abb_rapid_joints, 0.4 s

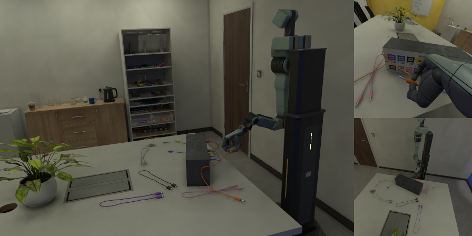R joints -97 -12 123 -16 -70 60, 50 451 896, -31 30 -90, 70 71 0, 0, tips 23 42 129, 25 69 131, 8 54 76, -14 52 67. Torso joints 702. Base. Camera -1240 1452 1574, 87 -42 -26, -45 -89 -5
MoveAbsJ [-96.6,-12.2,122.8,-15.6,-69.7,60.0], vmax, fine, tool0;
g_MoveTo 0.0;
Set_thumb [22.5,42.4,128.9];
Set_index [25.0,68.6,131.1];
Set_middle [8.2,54.1,75.8];
Set_ring [-13.6,51.5,67.3];
Set_torso [701.5];
Set_base [0.0,0.0,0.0];

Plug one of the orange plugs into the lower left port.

MoveAbsJ [-101.2,-11.1,119.1,-29.5,-75.5,80.9], vmax, fine, tool0;
g_MoveTo 0.1;
Set_thumb [24.0,52.9,123.5];
Set_index [26.4,58.1,124.5];
Set_middle [8.3,54.2,76.4];
Set_ring [-13.5,51.3,68.0];
